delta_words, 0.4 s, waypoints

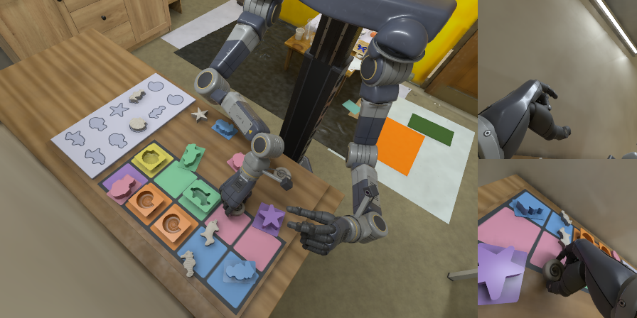R 38 754 301, 0 100 0, -72 0 -70, 30, tips 15 15 125, 15 76 125, 6 44 75, -10 40 66, -21 39 60. L 152 537 193, -96 0 28, 20 70 68, 45, tips 15 -6 124, 15 -88 125, 6 -43 74, -10 -40 66, -21 -40 59. Base. Camera 783, 5 84 53, 100 -6 0

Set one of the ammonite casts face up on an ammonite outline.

R right 0 close 15t500506499i501491499m500500497r500500497l501500497 L right 0 open 1t500500500i500500500m500500500r500500500l500500500
